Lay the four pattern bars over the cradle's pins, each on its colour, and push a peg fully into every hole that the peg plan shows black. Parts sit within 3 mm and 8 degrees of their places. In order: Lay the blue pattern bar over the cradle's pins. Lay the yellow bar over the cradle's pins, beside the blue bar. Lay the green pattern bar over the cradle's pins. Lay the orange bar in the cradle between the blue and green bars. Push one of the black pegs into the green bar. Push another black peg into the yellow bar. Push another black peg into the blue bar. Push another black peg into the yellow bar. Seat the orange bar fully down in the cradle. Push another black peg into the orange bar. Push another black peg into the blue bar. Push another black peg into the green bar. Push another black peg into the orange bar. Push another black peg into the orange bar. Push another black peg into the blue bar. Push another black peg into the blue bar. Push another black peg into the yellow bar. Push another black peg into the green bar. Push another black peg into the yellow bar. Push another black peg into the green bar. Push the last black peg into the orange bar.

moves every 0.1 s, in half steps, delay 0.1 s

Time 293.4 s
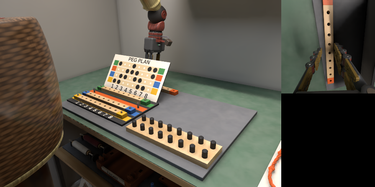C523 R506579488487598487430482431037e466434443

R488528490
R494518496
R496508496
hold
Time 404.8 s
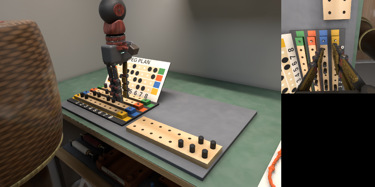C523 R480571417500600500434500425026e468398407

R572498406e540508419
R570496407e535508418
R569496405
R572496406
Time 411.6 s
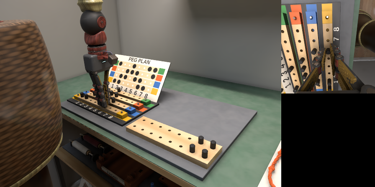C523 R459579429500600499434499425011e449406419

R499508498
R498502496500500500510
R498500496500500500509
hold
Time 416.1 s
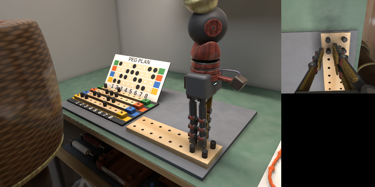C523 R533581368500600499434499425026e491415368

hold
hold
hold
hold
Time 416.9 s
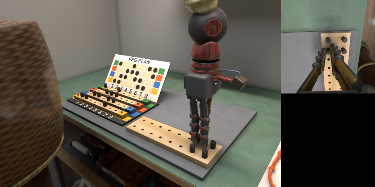C523 R533580368500600499434499425012e491414368

R488448513
R474452538
R458466564
R447482582
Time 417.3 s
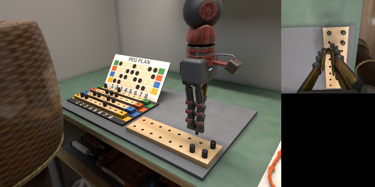C523 R529571375500600499434499425012e486406374

R441494592
R440498595
R441498592
R441496592
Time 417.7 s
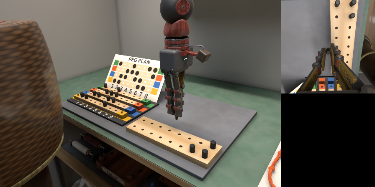C523 R517571395500600498434499425012e482403388

R441496592
R439498593
R439498593
R440496595
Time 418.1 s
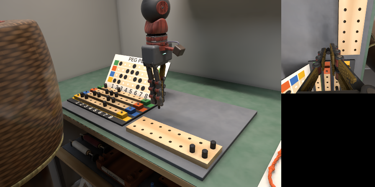C523 R505571414500600498434499425012e475402402

R440496595
R440498595
R441498592
R443500591
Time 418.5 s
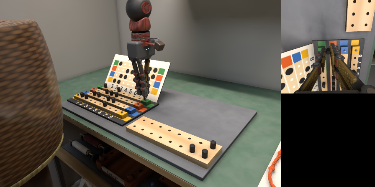C523 R494571434500600498434499425012e467402417

R450508579
R463518556
R479518529
R492508511
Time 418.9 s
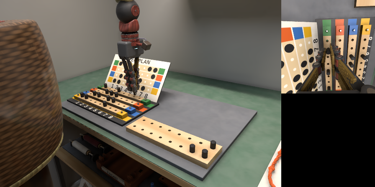C523 R486574447500600498434499425012e462405426

hold
hold
hold
R499500498
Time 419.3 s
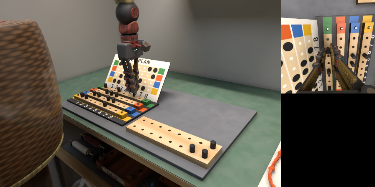C523 R486574447500600499434499425012e462405426

R499504498
R497506499
R497506499
R497510499
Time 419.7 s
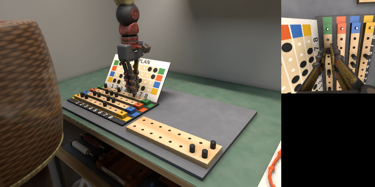C523 R486576447500600499434499425012e463406427

R497516499
R496524497
R496528497
R496524497
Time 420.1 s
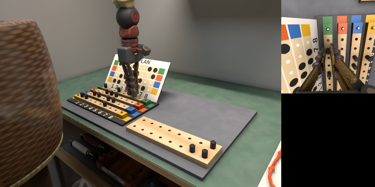C523 R486579447500600499434499425012e464409428

hold
hold
R498508496
R498502496500500500510
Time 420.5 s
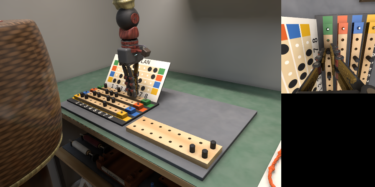C523 R486579447500600499434500425011e464410428

R498500496500500500509
hold
hold
hold
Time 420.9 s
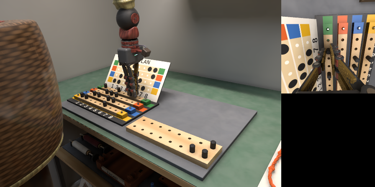C523 R486579447500600499434499425016e464409427

hold
R496492497
R498474496
R503456487500500500506
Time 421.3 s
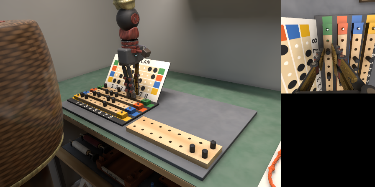C523 R486578447500600499434499425021e463408427

R518454460
R529466428
R541482408
R546492401
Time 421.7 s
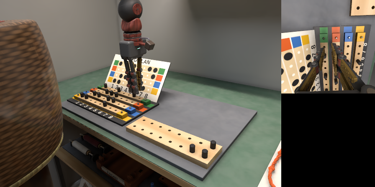C523 R492571434500600500434500425022e466401416

R546500396
R546498396
R545498397
R545496397
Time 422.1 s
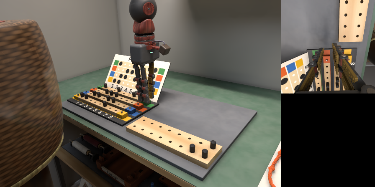C523 R501571413499600500434500425026e475401401

R545498397
R545498397
R545498397
R545496397
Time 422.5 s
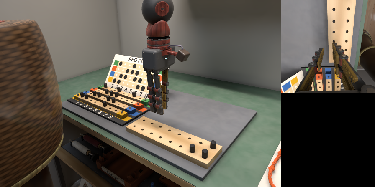C523 R511571392499600500434500425027e480402385

R546496396
R547498398
R546500399
R544506404
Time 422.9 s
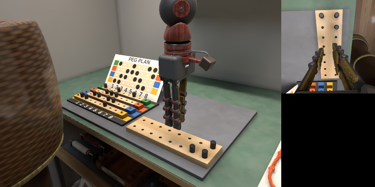C523 R520571371499600500434500425026e484404370

R532516426
R520524454
R508516480
R500504496
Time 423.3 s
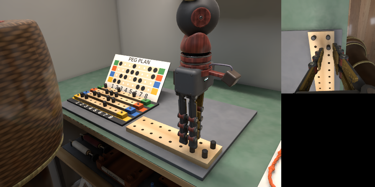C523 R525575360499600500434500425027e487409362

hold
hold
R499510498
R499522498499500498500
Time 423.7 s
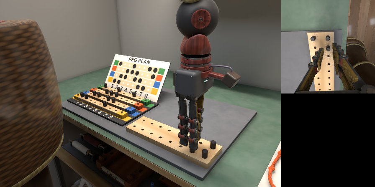C523 R525576360500600500434499425027e487409362

R497524499
R497516499
R497506499
hold
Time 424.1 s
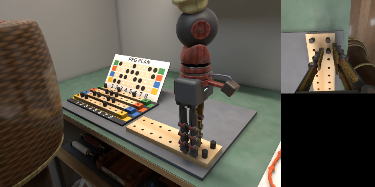C523 R525581360500600499434499425026e489413363

hold
R497496499500500500474
hold
hold
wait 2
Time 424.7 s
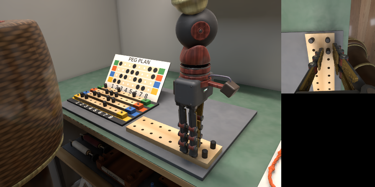C523 R525580360500600499434499425024e489413363

hold
hold
hold
hold
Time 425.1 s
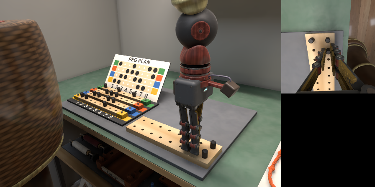C523 R525580360500600499434499425012e489413363

hold
R497492499
R497474499
R495454503
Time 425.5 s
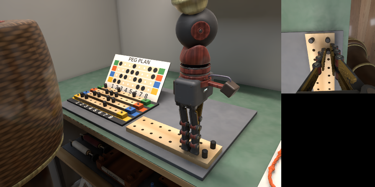C523 R525580360500600499434499425012e488411363

R480450519
R459458538
R440474559
R430488571
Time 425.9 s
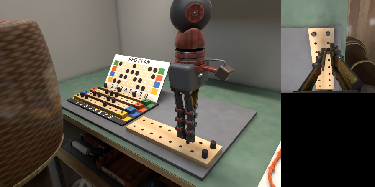C523 R520571365501600499434499425012e483403368

R424498576
R424498576503500501500
R421498575
R423496574
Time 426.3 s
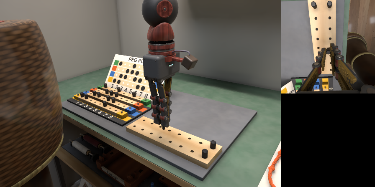C523 R505571381500600499434499425012e478400380

R423496574
R424498576
R422498577
R422498577
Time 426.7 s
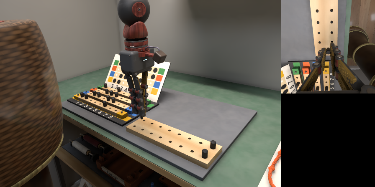C523 R490571397500600499434500425012e471398394

R422496577
R423498574
R425500573
R428506572
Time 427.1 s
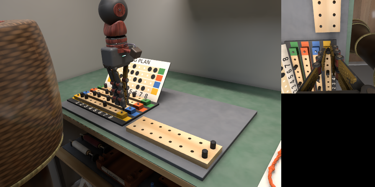C523 R475571413500600500434500425012e461398408

R443514555
R463520534
R482514513
Re462514481
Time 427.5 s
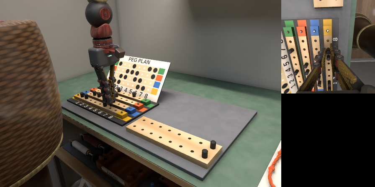C523 R464574423500600499434499425012e458401418

Re462508474
Re464508473
hold
hold
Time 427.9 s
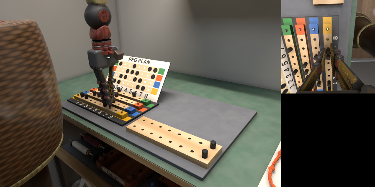C523 R465574423500600500434500425012e458401418

R500502500
R500504500
R497506499
R497506499
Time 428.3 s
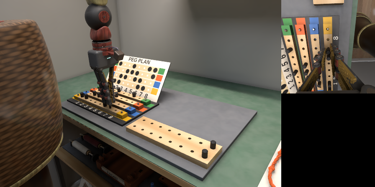C523 R465575424500600500434500425012e459402419

R497510499
R499516498
R499524498
R497528499
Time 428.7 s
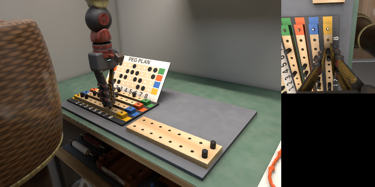C523 R465577424500600499434500425012e460404420

R497524499
hold
hold
R499508498
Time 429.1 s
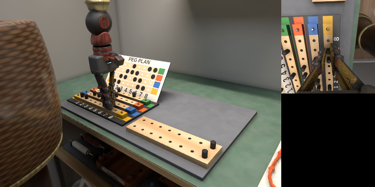C523 R465579424500600500434500425011e461406421

R499502498500502500510
R498500496500502500509
R498500496500500500500
hold
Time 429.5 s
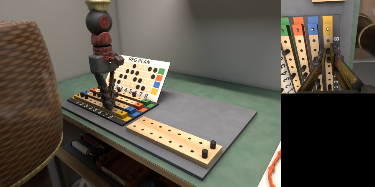C523 R465579424500600499434499425013e461406421

hold
hold
R497492499
R501478497
